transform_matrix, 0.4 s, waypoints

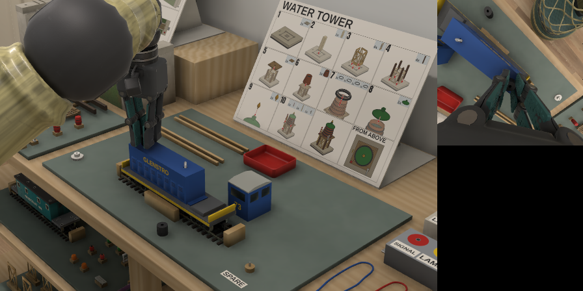R 663 186 126, 1 0 -100, -74 68 -1, 14. Camera 393 -1005 734, 29 84 -46, 94 -33 -1
matrix: -0.677 -0.736 0.007 0.663 -0.736 0.677 -0.004 0.186 -0.002 -0.008 -1.000 0.126; gripper: 0.014

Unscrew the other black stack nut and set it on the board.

matrix: 0.131 -0.991 0.003 0.662 -0.991 -0.131 -0.007 0.186 0.007 -0.002 -1.000 0.126; gripper: 0.000
